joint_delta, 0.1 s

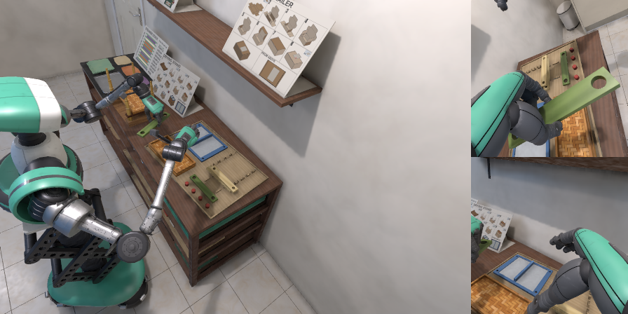R joints 64 51 -45 110 -100 47 -150, 531 -56 393, 10 64 -76, 84 36 41, 96, tips 15 -12 123, 21 106 124, 4 106 125, -13 107 122, -28 104 102. L joints 48 38 -17 107 74 -98 -17, 478 175 306, -2 -1 -100, -52 85 0, 19, tips 15 -24 124, 14 -69 125, 6 -46 62, -10 -42 56, -22 -41 51. Torso joints 299. Base. Camera 221 -863 1191, 42 55 -72, 86 -50 12

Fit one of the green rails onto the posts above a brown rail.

R500500500499501500499500t500500500i500500500m500500500r500500500l500500500 L501499499499500500500484t499487497i503514496m500500500r500500500l500500500 B489544489
